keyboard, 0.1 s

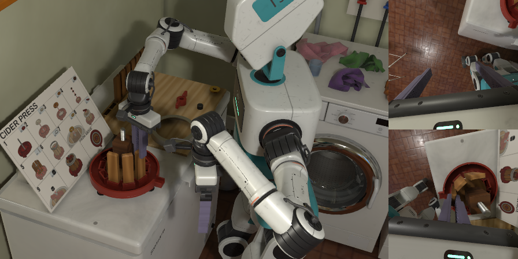R -117 1077 1248, 0 100 0, -78 0 63, 11. L 64 985 935, 0 100 0, -5 0 100, 128. Base. Camera 1243, 3 62 79, 100 -5 0

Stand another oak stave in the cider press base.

R> f1 z21
